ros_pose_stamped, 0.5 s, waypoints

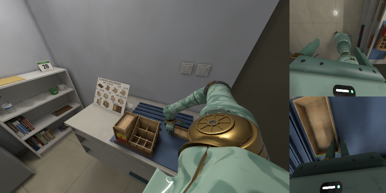R 220 -562 34, -23 -7 -97, -26 97 0, 16. L 402 219 461, 0 0 -100, 0 -100 0, 110. Base. Head -51 33. Camera 95 -70 663, 52 -66 -54, -78 -62 0
right_pose: {position: {x: 0.2198, y: -0.5623, z: 0.0340}, orientation: {x: 0.128, y: -0.984, z: 0.018, w: 0.121}}
right_gripper: {position: 0.0164}
left_pose: {position: {x: 0.4025, y: 0.2186, z: 0.4607}, orientation: {x: -1.000, y: 0.000, z: 0.001, w: 0.000}}
left_gripper: {position: 0.1100}
base: {forward: 0.0000, left: 0.0000, turn_left: 0.000}
head: {pan: -0.898, tilt: 0.574}

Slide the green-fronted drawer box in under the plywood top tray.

right_pose: {position: {x: 0.2199, y: -0.5627, z: 0.0335}, orientation: {x: 0.131, y: -0.984, z: 0.018, w: 0.118}}
right_gripper: {position: 0.0004}
left_pose: {position: {x: 0.4022, y: 0.2189, z: 0.4608}, orientation: {x: -1.000, y: 0.000, z: 0.001, w: 0.000}}
